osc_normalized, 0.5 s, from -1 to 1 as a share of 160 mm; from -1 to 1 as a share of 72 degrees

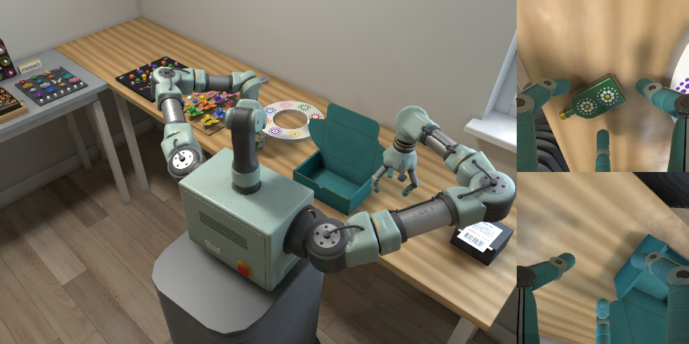R 451 -196 139, 0 6 -100, 4 100 6, 76, tips 0 -46 147, 40 23 146, -40 23 146. L 474 364 43, 0 -1 -100, 95 30 0, 88, tips 0 52 146, 45 -26 146, -45 -26 147. Base. Camera -520 -487 1032, 58 48 -66, 62 -78 -3

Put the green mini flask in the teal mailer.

[0.000, 0.000, 0.000, 0.000, 0.000, 0.000, -0.07, 0.000, 0.000, 0.000, 0.000, 0.000, 0.000, 0.000, 0.000, 0.000, -0.007, -0.005, -0.118, 0.003, 0.000, -0.004, 0.31, 0.000, -0.109, 0.001, -0.092, 0.052, 0.000, 0.091, 0.051, 0.000, 0.000, 0.000, 0.000]
